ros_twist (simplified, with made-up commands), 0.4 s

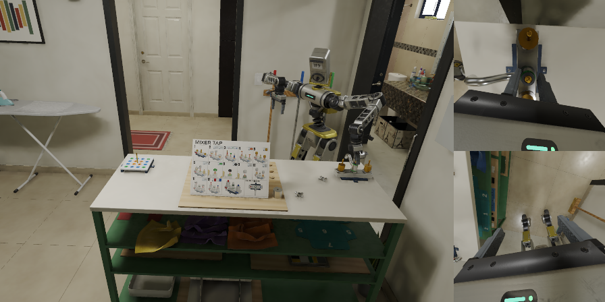R 404 8 262, 0 0 -100, 0 -100 0, 110. L 227 629 113, -20 16 -97, 62 79 1, 34. Base. Camera 1634 1696 927, -40 -81 -44, -90 43 3

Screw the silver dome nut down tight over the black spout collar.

right_twist: {linear: {x: 0.000, y: 0.000, z: 0.000}, angular: {x: 0.00, y: 0.00, z: 0.00}}
right_gripper: {position: 0.110}
left_twist: {linear: {x: 0.112, y: -0.068, z: 0.044}, angular: {x: -0.17, y: -0.19, z: -0.06}}
left_gripper: {position: 0.038}
cmd_vel: {linear: {x: 0.000, y: 0.000}, angular: {z: 0.000}}
